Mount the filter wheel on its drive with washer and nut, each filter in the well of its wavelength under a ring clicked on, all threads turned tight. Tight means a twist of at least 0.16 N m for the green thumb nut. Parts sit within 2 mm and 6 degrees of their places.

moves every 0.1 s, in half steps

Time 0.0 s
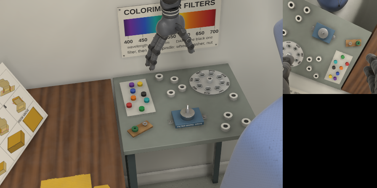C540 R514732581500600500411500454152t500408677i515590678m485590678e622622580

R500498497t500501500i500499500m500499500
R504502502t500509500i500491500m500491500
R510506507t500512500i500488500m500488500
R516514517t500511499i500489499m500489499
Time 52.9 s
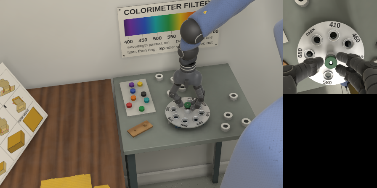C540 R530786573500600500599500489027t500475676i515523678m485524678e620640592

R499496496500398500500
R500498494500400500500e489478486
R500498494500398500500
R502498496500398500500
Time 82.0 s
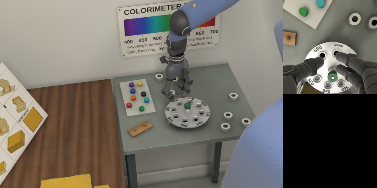C540 R517781584500600499580500561026t500475676i515522677m485525678e613641591

R407526585501546501500
R408528586503546500500
R411534584503544500500t500499500
R414538578504542502500
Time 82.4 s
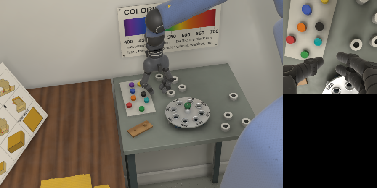C540 R498788602501600499595500532026t500475676i515523678m485524678e597653593

R423540570504538502500e424562498
R442534552504528502500
R462526533503518503500
R484512515
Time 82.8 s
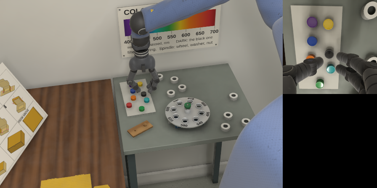C540 R486796614500600499599500511027t500474676i515523678m485524678e584663592

R494502503501502501500
hold
hold
R499510499t500503500i500498500m500497500
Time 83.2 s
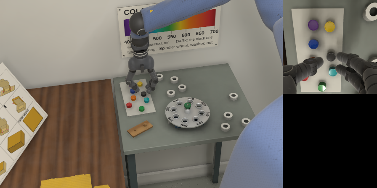C540 R485796615500600500599500510027t500474676i515523678m485524678e584664592

R499522501501502499500t500503499m500497499
R500528500t500502500m500498500
R499522499t500503499i500497499m500497499
R500512497t500500501i500500501m500500501
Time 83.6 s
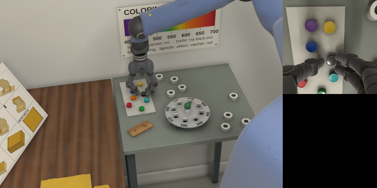C540 R485802615501600500600499509022t500477676i515521678m485521678e582667593

Rt500503499i500497499m500497499
Rt500499501i500501501m500501501
Ri500501500m500501500
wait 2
R500500497
Rt500499500
hold
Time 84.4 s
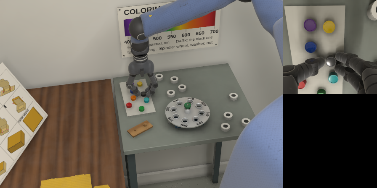C540 R485802615500600500600500509021t500477676i515521678m485521678e583668593

Rt500498500
Rt500498501
Rt500501501i500498500m500498500
Rt500504500i500496500m500496500
Rt500504500i500496500m500496500
R500502497500500500500t500505500i500496500m500496500
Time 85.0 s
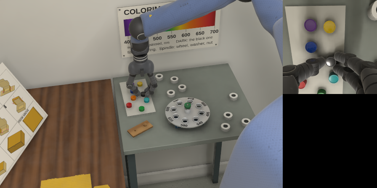C540 R485802615500600500600500509016t500479677i515518678m485518678e583668593

Rt500505500i500496500m500496500
Rt500500499i500501500m500495500
Rt500503498i500499499m500499499
Rt500507497i500496498m500498498
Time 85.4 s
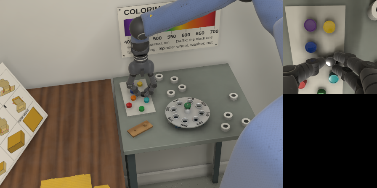C540 R485802615500600500600500509015t500479676i515517678m485516678e583668593

R500500497t500510497i500494498m500497498
R500490497
R502476496m500496499
R516466485500502500500t500507498m500495499
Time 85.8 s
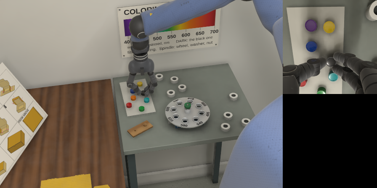C540 R485800615500600500600500509013t500482676i515517678m485516678e583667593

R536464469500506500500
R562460450500512500500
R583456433500516500500e580464515
R594458422499518499500e590464514
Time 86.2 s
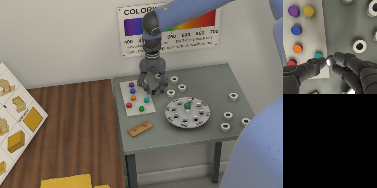C540 R499792604499600501600501500013t500481676i515517678m485516678e597659595

R599460418499518499500e592470513
R596468421499518499500e587478511
R591478425499518499500
R570496443497514497500
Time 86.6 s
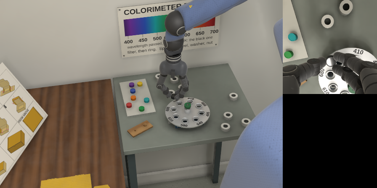C540 R519786589499600501599501488013t500481676i515517678m485516678e616653598

R542514463497508497500
R516518482
R504510493
hold
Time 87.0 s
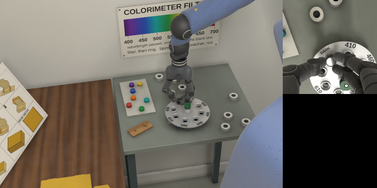C540 R523789586500600500599500485013t500481676i515517678m485516678e620655599

R500496497
hold
hold
R499500496
hold
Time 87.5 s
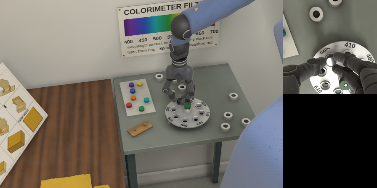C540 R523789586500600500599500485013t500481676i515517678m485516678e620655599

R500502497
hold
R500502497
R497502497
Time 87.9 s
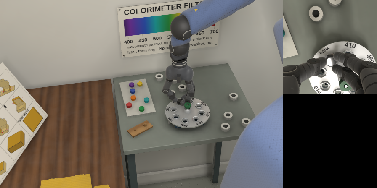C540 R523790586500600500599500485013t500481676i515517678m485516678e620655599

hold
hold
hold
Rt500503499i500497499m500497499
Rt500499500i500499500m500499500
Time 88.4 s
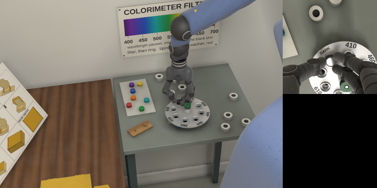C540 R523790586500600500599500485013t500481677i515517678m485516678e620656599

R500498497t500499500i500502500m500502500
Rt500498500i500503500m500503500
Rt500498500i500503500m500504500
R500496497i500502500
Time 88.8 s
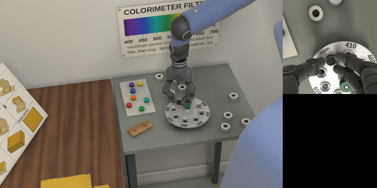C540 R523790586500600500599500485018t500479677i515520678m485519678e620656599

R500484497m500502500
R496470498t500499500i500501500
R483464505500502500500i500501500m500501500
R464470514500504500500
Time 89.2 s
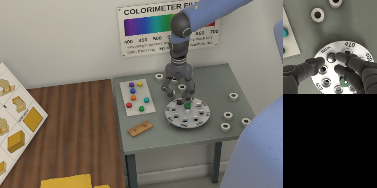C540 R522786586500600500599500485021t500477677i515521678m485521678e620653598

R434486529500506500500e444498490
R407502541500508500500
R394512548503508500500
R392520549503508500500
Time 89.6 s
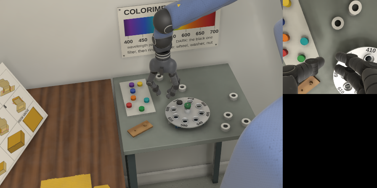C540 R504785594500600499598499480022t500477677i515521678m485521678e605655596

R394524550501508501500
R395528549501508501500
R402530545501508501500
R413532538501508501500
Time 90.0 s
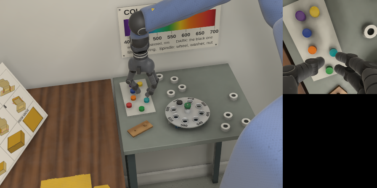C540 R483791605501600499597499474022t500477677i515521678m485521678e584664592

R434530529503506503500
R460522519504504502500
R483512508
hold
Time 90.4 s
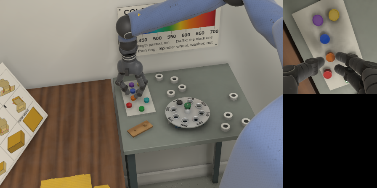C540 R473797609501600499596499471022t500477677i515521678m485521678e574670589

hold
hold
R500510500
R500520500e492516500
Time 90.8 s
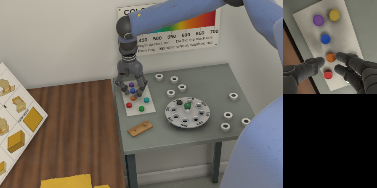C540 R473797610500600500596500471022t500477677i515521678m485521678e574670589

R500526500e489518500
R499520499
R500512497
hold
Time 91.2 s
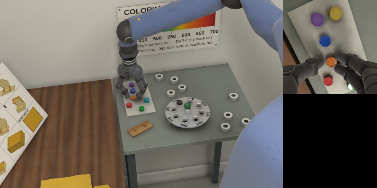C540 R473802610500600500596500471022t500477677i515521678m485521678e573672590

hold
Rt500505500i500495500m500495500
hold
Rt500506500i500495500m500495500
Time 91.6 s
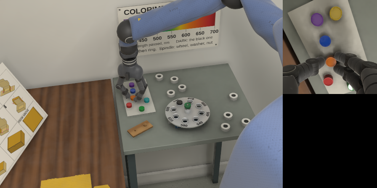C540 R473802610500600500596500471017t500479677i515518678m485518678e573672590

Rt500506499i500495500m500495500
Rt500502499i500499500m500499500
Rt500505498i500498499m500498499
R500500497t500508497i500496498m500496498
Rt500510497i500495498m500494498
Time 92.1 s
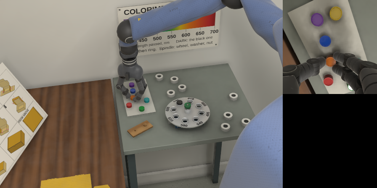C540 R473802610500600500596500471013t500480677i515516678m485516678e573672590

R500492497t500509497
R500478497t500509497i500494498m500494498
R509468486500502500500
R526468470
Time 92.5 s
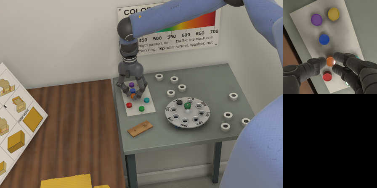C540 R474798608500600500596500471012t500481677i515516678m485516678e575670590

R550470448500506500500
R570466429500508500500
R582464415499510499500
R588466409499510499500e574470518
